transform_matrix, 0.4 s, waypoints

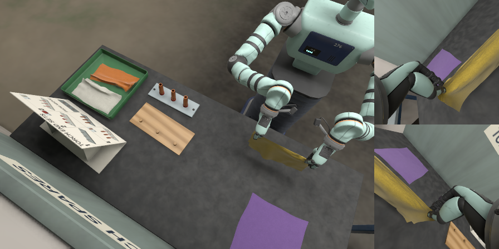R 593 -97 208, 0 0 -100, 100 -2 0, 0, tips 14 28 104, 18 39 104, 6 39 104. L 598 119 206, 0 -1 -100, -100 3 0, 0, tips 14 -28 104, 18 -40 105, 3 -37 105. Base. Camera 1034 -194 1028, -38 -19 -91, -49 87 2
right matrix: 0.023 1.000 -0.002 0.593 1.000 -0.023 -0.001 -0.097 -0.001 -0.002 -1.000 0.208; gripper: 0.000; thumb: 0.014 0.028 0.104; index: 0.018 0.039 0.104; middle: 0.006 0.039 0.104
left matrix: -0.027 -1.000 0.001 0.598 -1.000 0.027 -0.005 0.119 0.005 -0.001 -1.000 0.206; gripper: 0.000; thumb: 0.014 -0.028 0.104; index: 0.018 -0.040 0.105; middle: 0.003 -0.037 0.105
base: 0.000 0.000 0.000

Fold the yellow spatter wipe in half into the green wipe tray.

right matrix: 0.023 1.000 -0.002 0.592 1.000 -0.023 0.002 -0.099 0.001 -0.002 -1.000 0.208; thumb: 0.016 0.054 0.093; index: 0.015 0.022 0.095; middle: 0.004 0.032 0.100
left matrix: -0.028 -1.000 0.002 0.597 -1.000 0.028 -0.002 0.118 0.002 -0.002 -1.000 0.207; thumb: 0.016 -0.054 0.092; index: 0.015 -0.021 0.095; middle: 0.005 -0.029 0.100
base: 0.005 -0.096 0.002
